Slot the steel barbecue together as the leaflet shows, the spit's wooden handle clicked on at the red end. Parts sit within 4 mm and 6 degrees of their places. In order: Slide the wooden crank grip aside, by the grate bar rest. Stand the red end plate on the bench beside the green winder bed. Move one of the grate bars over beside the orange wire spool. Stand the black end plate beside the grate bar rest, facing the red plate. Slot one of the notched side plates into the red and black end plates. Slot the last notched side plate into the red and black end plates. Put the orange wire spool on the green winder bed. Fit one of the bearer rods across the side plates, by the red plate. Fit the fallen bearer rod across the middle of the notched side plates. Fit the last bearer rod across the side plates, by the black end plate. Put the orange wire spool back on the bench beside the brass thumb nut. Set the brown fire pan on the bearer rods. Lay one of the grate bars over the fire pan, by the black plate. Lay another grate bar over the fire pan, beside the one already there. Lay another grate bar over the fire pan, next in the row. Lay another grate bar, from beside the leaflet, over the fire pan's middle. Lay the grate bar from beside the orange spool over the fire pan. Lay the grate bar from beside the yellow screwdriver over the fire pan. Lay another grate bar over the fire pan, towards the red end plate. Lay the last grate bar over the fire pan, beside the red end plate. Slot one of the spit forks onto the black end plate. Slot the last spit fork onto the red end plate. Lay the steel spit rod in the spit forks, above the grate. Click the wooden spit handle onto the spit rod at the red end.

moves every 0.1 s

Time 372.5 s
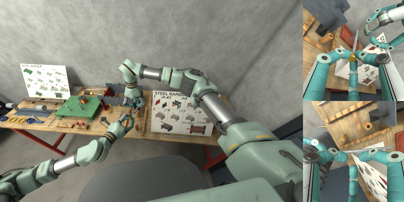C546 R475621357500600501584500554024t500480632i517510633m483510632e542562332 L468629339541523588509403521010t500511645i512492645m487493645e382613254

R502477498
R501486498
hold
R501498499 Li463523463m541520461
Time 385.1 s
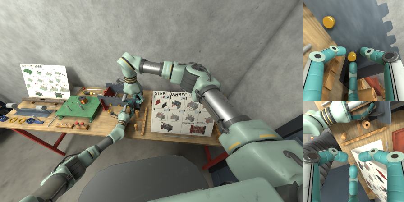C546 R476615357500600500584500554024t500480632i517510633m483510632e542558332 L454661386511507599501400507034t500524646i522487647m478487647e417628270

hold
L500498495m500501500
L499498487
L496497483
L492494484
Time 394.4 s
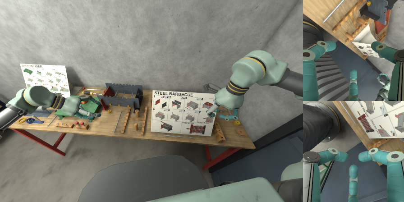C546 R575600321500600500595500530024t500480632i517510633m483510632e634553284 L423616341561575526509461592080t500548646i542476647m459476647e365580258

L498499510507513528500
L497501512504512529500
L496502516500511529500
L495505520495509529500
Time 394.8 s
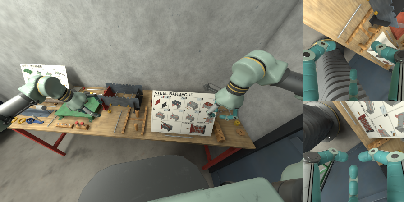C546 R575600321500600500595500530024t500480632i517510633m483510632e634553284 L421618345536591522535465587080t500548646i542476647m459476647e367574267

L492509529489506529500
L490512535485503528500
L489514536485499523500
L490512531488498517500
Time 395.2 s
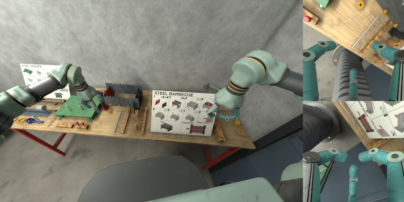C546 R575600321500600500595500530024t500480632i517510633m483510632e634553284 L416623357506600505545493589080t500548646i542476647m459476647e381565287

L493508519493498510500
L496502508497499505500
hold
hold
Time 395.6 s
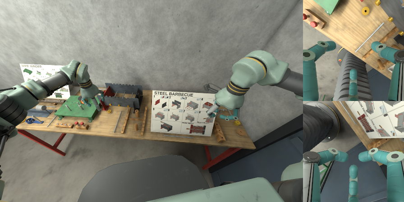C546 R575600321500600500595500530024t500480632i517510633m483510632e634553283 L415624360500600500544500590080t500548646i542476647m459476647e388562294

hold
hold
hold
L500500499
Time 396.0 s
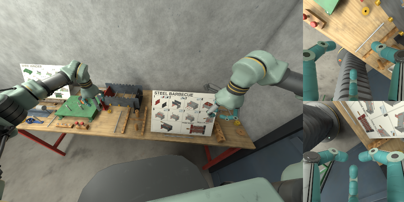C546 R575600321500600500595500530024t500480632i517510633m483510632e634553283 L415624360500600500544500590080t500548646i542476647m459476647e388562294

R499499499 L500500499
hold
hold
hold
hold
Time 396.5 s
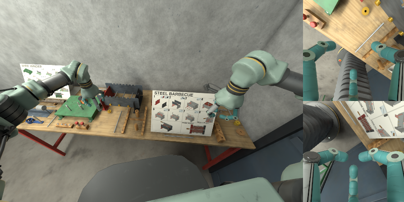C546 R575600321500600500595500530024t500480632i517510633m483510632e634553284 L415625361500600501544500590080t500548646i542476647m459476647e388563295

B505504500
B513511500
B523520500
B531528501
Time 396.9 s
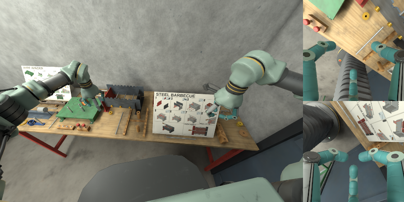C546 R573600322499600501595501530024t500480632i517510633m483510632e632553285 L414624362499600501544499590080t500548646i542476647m459476647e387563295

B539534501
B546539501
B550543501
B552545501
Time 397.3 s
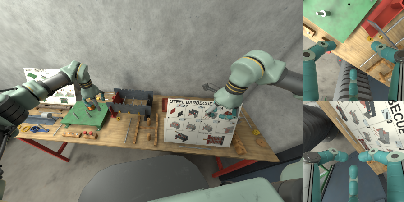C546 R574600321500600500595500530024t500480632i517510633m483510632e636553282 L415625361500600500544500590080t500548646i542476647m459476647e391563292

B552545501
B550543501
B546540501
B541536501
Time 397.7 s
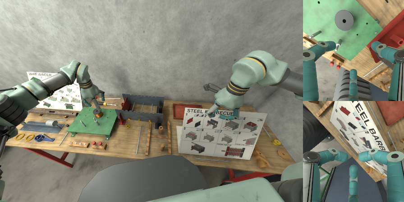C546 R575600320500600500595500530024t500480632i517510633m483510632e637553281 L415625360500600500544500590080t500548646i542476647m459476647e391563292

B534530501
B525522501
B516513501
hold
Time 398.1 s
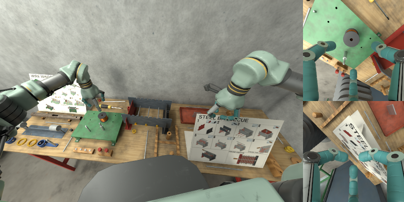C546 R576600320500600500595500530024t500480632i517510633m483510632e636553281 L416625359500600500544500590080t500548646i542476647m459476647e390562292

hold
hold
hold
hold
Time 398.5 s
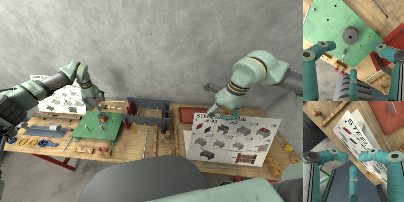C546 R574600321499600501595500530024t500480632i517510633m483510632e633553284 L415624361500600501544499590080t500548646i542476647m459476647e387563295

hold
hold
hold
hold
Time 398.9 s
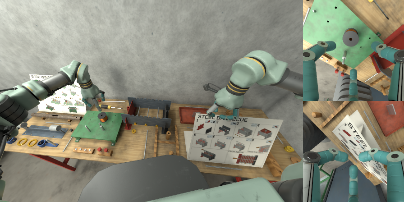C546 R575600321500600500595500530024t500480632i517510633m483510632e634553283 L415625360500600500544500590080t500548646i542476647m459476647e389563294

L500501497
L496518496
L492536496500499500500
L492535496
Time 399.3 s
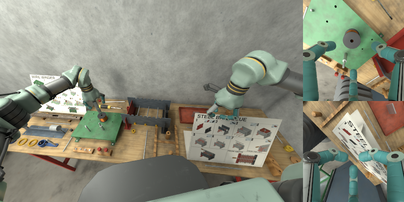C546 R575600321500600500595500530024t500480632i517510633m483510632e633553284 L413632360500600500544500590080t500548646i542476647m459476647e388566294

R498499500
hold
hold
hold
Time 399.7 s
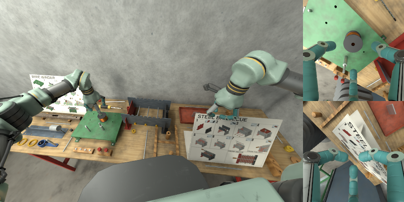C546 R575600321500600500595500530024t500480632i517510633m483510632e634553284 L413635360500600501543500590080t500548646i542476647m459476647e388569293

hold
hold
L499498498
L499498498
hold
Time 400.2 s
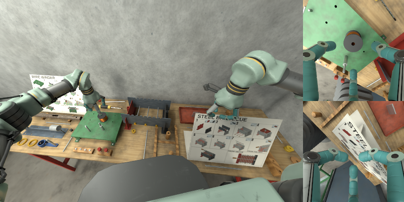C546 R575600321500600500595500530024t500480632i517510633m483510632e634553284 L413635360500600501543500590080t500548646i542476647m459476647e388569293

hold
L499508498
L499518498
L499529498
L499533499
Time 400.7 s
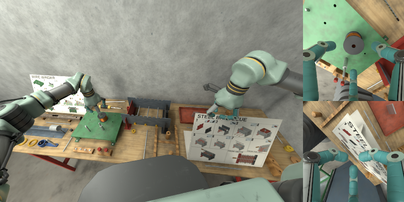C546 R575600321500600500595500530024t500480632i517510633m483510632e633553284 L413640360500600500543500590080t500548646i542476647m459476647e388572293

L499535499
L499532499
L499524498
L500516498500500500500
